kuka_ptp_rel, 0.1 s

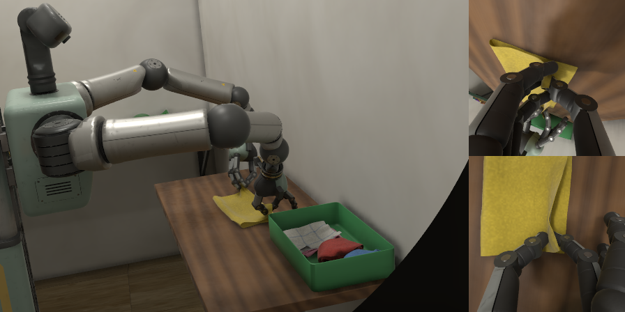R joints 94 23 -108 84 -47 18 147, 601 16 32, 2 49 -87, 99 14 10, 0, tips 0 -6 146, 23 78 145, 0 8 148, -23 78 145. L joints 102 30 -134 59 -57 62 -50, 604 247 36, -27 -50 -82, 95 0 -31, 0, tips 0 4 146, 23 4 145, 0 -12 148, -23 2 145. Torso joints 647. Base. Camera 53 -1603 686, 27 92 -27, 95 -30 -9

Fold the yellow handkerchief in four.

R: PTP_REL {A1 0.13, A2 -0.62, A3 -0.24, A4 -0.77, A5 -0.42, A6 0.26, A7 -0.09}
R: GRIP(0.3)
L: PTP_REL {A1 -0.20, A2 -0.40, A3 -0.33, A4 -0.73, A5 0.16, A6 0.48, A7 -0.14}
L: GRIP(0.5)
